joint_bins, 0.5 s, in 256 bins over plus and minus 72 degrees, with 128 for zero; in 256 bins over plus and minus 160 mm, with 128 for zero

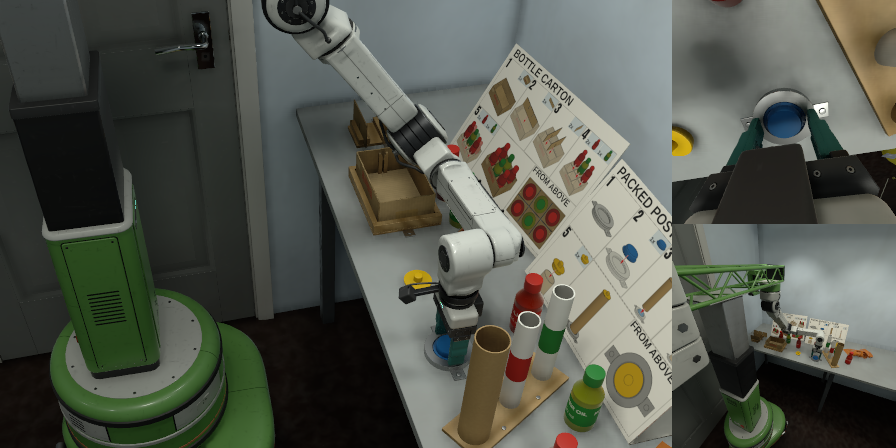R joints 4 37 81 88 -37 -94 -86, 540 -386 26, 0 0 -100, 1 -100 0, 64. Torso joints 530. Base. Camera 137 -1266 1148, 16 73 -66, 98 -20 1

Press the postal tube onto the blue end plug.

132 133 123 136 123 118 123 201 129 128 128 128
